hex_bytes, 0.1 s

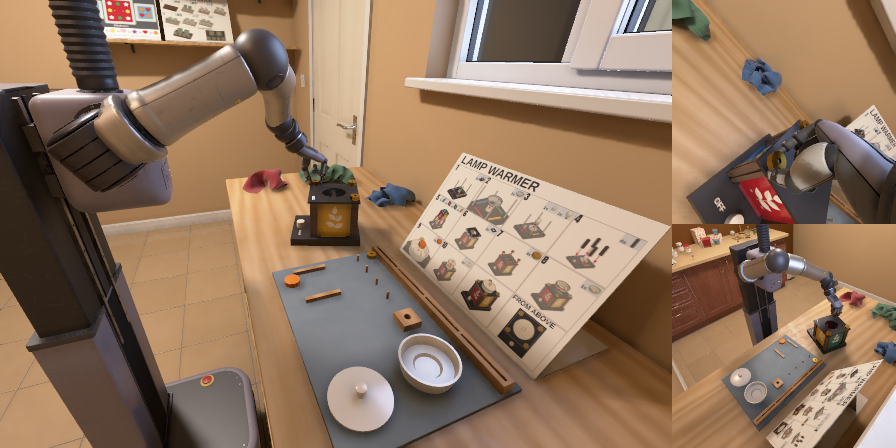R -54 311 863, 0 100 0, 98 0 21, 9, tips 9 25 104, 14 53 105, 6 38 52, -9 36 47. Base. Camera 458, 1 47 88, 100 -2 0

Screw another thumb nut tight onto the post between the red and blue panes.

800800800808804849FFF800800800800800800800800800800800800800800800
